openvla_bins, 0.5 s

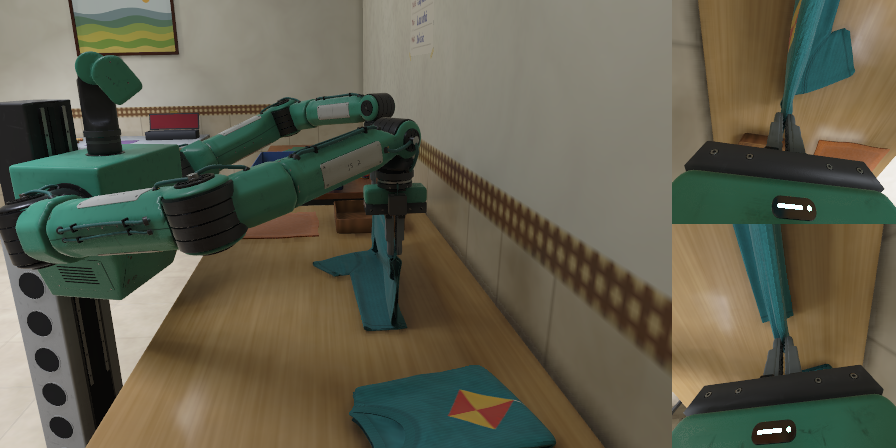R 112 45 957, 3 95 30, 100 -4 3, 5. L 111 -106 1366, 2 96 29, -100 3 -4, 5. Base. Camera 497, -2 -96 -29

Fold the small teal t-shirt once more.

121 134 130 128 129 124 15 120 136 130 128 129 124 15 128 128 128
